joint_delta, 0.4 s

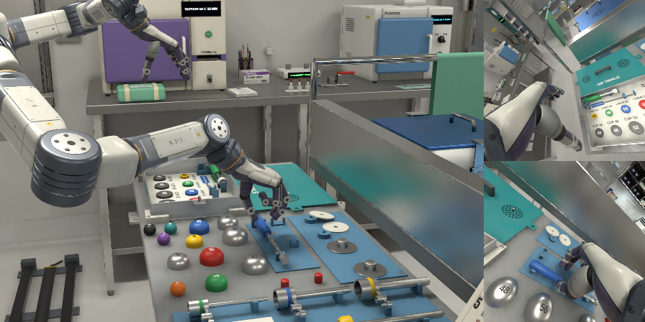R joints 21 67 -30 105 37 -59 49, 556 -429 57, 9 -2 -100, 96 -25 9, 27, tips 15 26 124, 24 68 125, 6 68 125, -10 40 66, -22 39 59. L joints 98 27 -80 112 65 -96 82, 520 31 293, 0 0 -100, -100 0 0, 96, tips 15 12 123, 21 -106 124, 4 -106 125, -13 -107 122, -28 -104 102. Torso joints 730. Base. Camera -30 -1433 526, 45 85 -29, 88 -47 -1

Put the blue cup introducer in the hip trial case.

R500496497496495500498499t500500500r500500500l501500499
